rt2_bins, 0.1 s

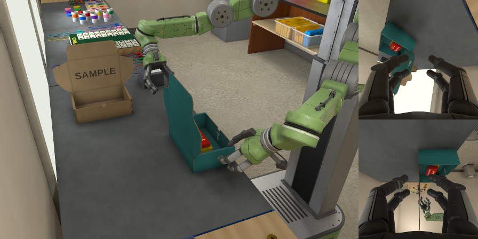R 620 -193 942, 0 71 -71, -100 -1 -1, 40, tips 18 -28 147, 18 28 147, -18 28 146, -18 -27 147. L 574 288 956, 25 -65 -71, 79 56 -23, 40, tips 18 28 147, 18 -28 147, -18 -28 147, -18 28 147. Base. Camera 967 891 1534, -30 -78 -55, -93 36 0

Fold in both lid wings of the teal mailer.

0 128 128 128 128 128 128 173 128 128 128 128 128 128 128 128 128 128 128 128 134 114 126 130 119 106 173 128 128 128 128 128 128 128 128 128 128 128 128 128 128 128
